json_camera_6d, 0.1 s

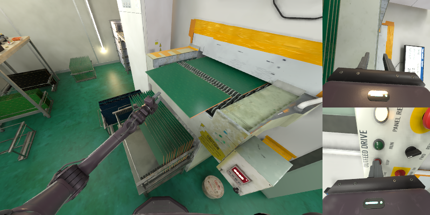R 796 -224 184, 77 -48 42, 13 77 63, 0. L -14 -73 721, 54 -63 56, -6 -69 -72, 40. Base. Head -2 44. Camera 1319, 0 -71 -70
{"right": {"position": [0.796, -0.224, 0.184], "rotation": [0.622, 0.428, -0.655, 0.135, 0.766, 0.628], "gripper": 0.000}, "left": {"position": [-0.014, -0.073, 0.721], "rotation": [-0.837, -0.355, 0.416, -0.061, -0.695, -0.717], "gripper": 0.040}, "base": [0.000, 0.000, 0.000], "head": [-0.030, 0.771]}

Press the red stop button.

{"right": {"position": [0.794, -0.222, 0.183], "rotation": [0.623, 0.428, -0.655, 0.136, 0.765, 0.629], "gripper": 0.000}, "left": {"position": [-0.015, -0.073, 0.721], "rotation": [-0.837, -0.355, 0.416, -0.061, -0.695, -0.717], "gripper": 0.040}, "base": [0.000, 0.000, 0.000], "head": [-0.030, 0.771]}
